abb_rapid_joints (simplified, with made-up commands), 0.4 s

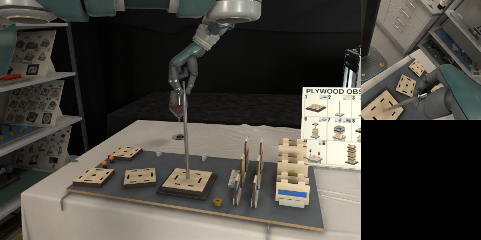R joints 82 67 -88 87 124 -84 -90, 470 -291 331, -1 -1 -100, -29 96 0, 2, tips 15 37 124, 23 54 125, 6 55 125, -10 40 59, -21 39 54. Torso joints 799. Base. Camera -344 -565 498, 90 32 -29, 32 -95 -5
MoveAbsJ [82.2,67.3,-88.1,87.5,123.9,-84.2,-90.0], v10, fine, tool0;
g_MoveTo 2.2;
Set_thumb [15.0,37.1,123.9];
Set_index [23.5,53.6,125.4];
Set_middle [5.9,55.0,124.8];
Set_ring [-9.7,40.1,59.2];
Set_little [-21.0,39.5,54.0];
Set_torso [799.4];
Set_base [0.0,0.0,0.0];

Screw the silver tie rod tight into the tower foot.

MoveAbsJ [79.8,80.8,-87.4,105.6,110.7,-54.3,-43.0], v200, fine, tool0;
g_MoveTo 0.0;
Set_thumb [16.2,50.8,118.9];
Set_index [21.5,46.0,122.4];
Set_middle [5.7,49.8,122.4];
Set_ring [-10.6,41.7,56.7];
Set_little [-21.3,41.3,50.8];
Set_base [0.1,0.0,0.0];
